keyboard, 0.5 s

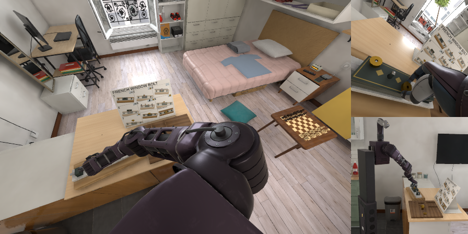R -371 699 208, 0 100 0, -13 0 99, 10, tips 12 23 104, 13 53 106, 6 37 54, -9 34 48, -18 34 44. Base. Head -48 55. Camera 811, 0 82 57, 100 0 0

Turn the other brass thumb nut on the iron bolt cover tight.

> q33 z3 thumb -5 -23 7 index -4 23 8 little -1 0 0
